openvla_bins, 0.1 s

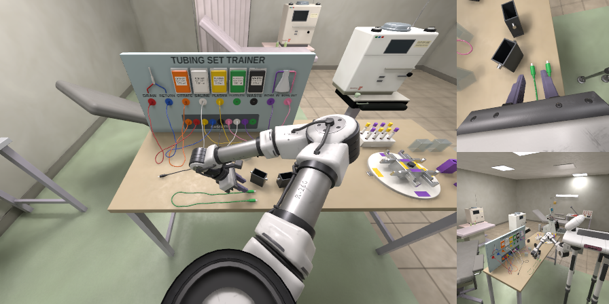R 60 133 663, 67 48 57, 10 70 -70, 32. Base. Head 0 45. Camera 626, 0 -71 -71

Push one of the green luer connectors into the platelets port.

134 131 133 128 128 128 75 128 128 128 128 128
